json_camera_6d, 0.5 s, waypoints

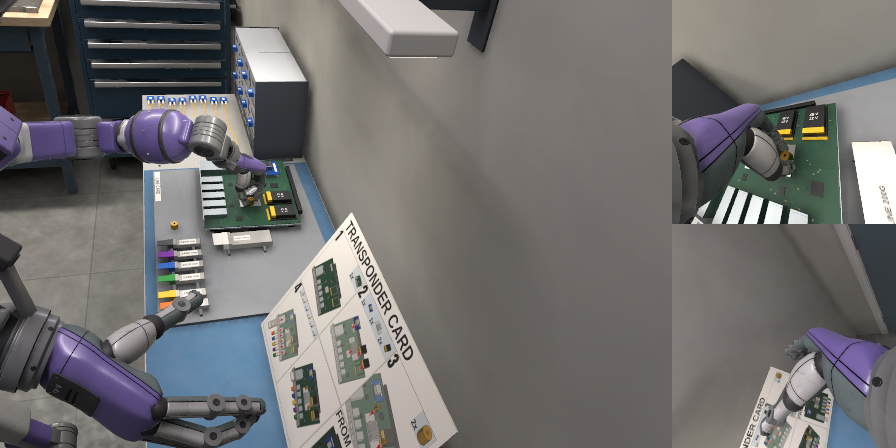R -106 118 484, 68 -12 72, 53 76 -37, 96, tips 15 -12 123, 21 106 124, 4 106 125, -13 107 122. L -204 -61 1281, -11 79 61, -68 39 -62, 7, tips 16 -31 124, 16 -62 125, 6 -45 65, -10 -42 58. Base. Camera 815, 11 -78 -61
{"right": {"position": [-0.106, 0.118, 0.484], "rotation": [0.500, -0.638, -0.586, 0.532, 0.760, -0.374], "gripper": 0.096, "thumb": [0.015, -0.012, 0.123], "index": [0.021, 0.106, 0.124], "middle": [0.004, 0.106, 0.125], "ring": [-0.013, 0.107, 0.122]}, "left": {"position": [-0.204, -0.061, 1.281], "rotation": [0.729, 0.478, -0.490, -0.677, 0.391, -0.624], "gripper": 0.007, "thumb": [0.016, -0.031, 0.124], "index": [0.016, -0.062, 0.125], "middle": [0.006, -0.045, 0.065], "ring": [-0.010, -0.042, 0.058]}, "base": [0.000, 0.000, 0.000]}

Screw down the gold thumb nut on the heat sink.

{"right": {"position": [-0.105, 0.118, 0.484], "rotation": [0.500, -0.638, -0.586, 0.532, 0.760, -0.374], "gripper": 0.096, "thumb": [0.015, -0.012, 0.123], "index": [0.021, 0.106, 0.124], "middle": [0.004, 0.106, 0.125], "ring": [-0.013, 0.107, 0.122]}, "left": {"position": [-0.204, -0.062, 1.281], "rotation": [0.890, 0.352, -0.290, -0.443, 0.515, -0.734], "gripper": 0.009, "thumb": [0.016, -0.030, 0.124], "index": [0.016, -0.062, 0.125], "middle": [0.006, -0.045, 0.067], "ring": [-0.010, -0.041, 0.062]}, "base": [0.000, 0.000, 0.000]}
